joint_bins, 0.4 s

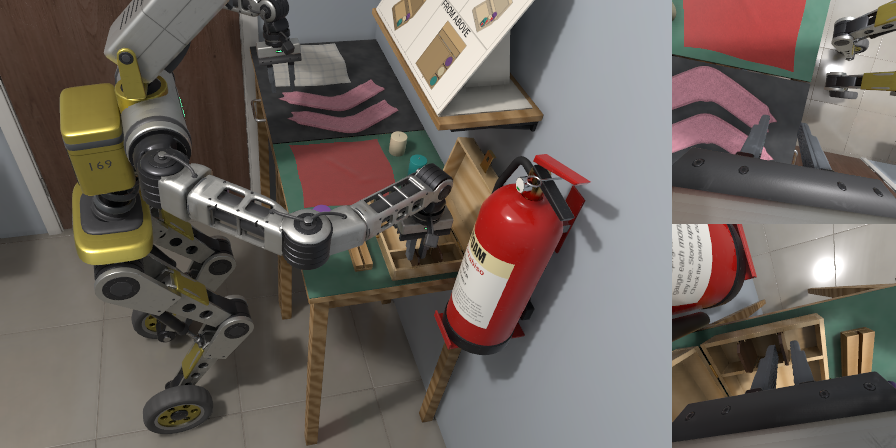R joints 87 48 -86 67 -93 90 -65, 542 -358 52, 0 0 -100, -99 10 0, 19. L joints 106 64 -96 115 -76 84 -47, 399 230 133, 6 -19 -98, -99 14 -8, 40. Torso joints 317. Base. Camera 53 -1061 991, 27 64 -72, 94 -33 6

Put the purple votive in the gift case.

144 139 121 178 126 138 141 78 128 128 128 128 128 128 128 93 128 128 128 128
